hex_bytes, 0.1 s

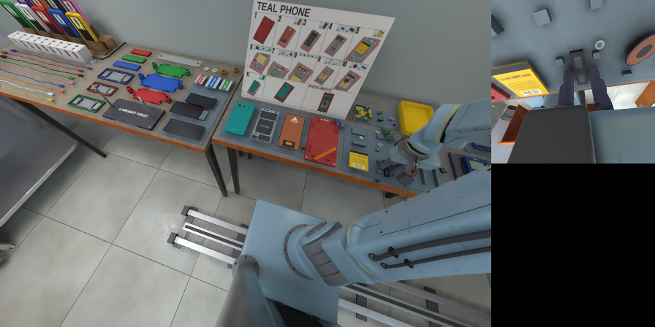R 447 469 233, 1 100 0, 95 -1 -30, 22. Base. Camera 1310, 0 89 46, 100 0 0

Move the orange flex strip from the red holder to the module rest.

8008007D3800800800B2C800800800
